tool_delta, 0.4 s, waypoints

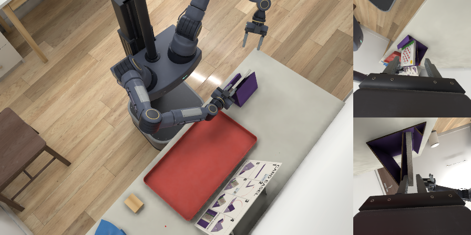R 181 1579 868, 57 33 75, -74 -20 65, 21. L 295 1539 1099, -25 70 -67, 97 17 -18, 69. Base. Camera 1694, -6 91 41, 100 7 0

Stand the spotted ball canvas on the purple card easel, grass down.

R500500491500500500506 L500500500 B500500500
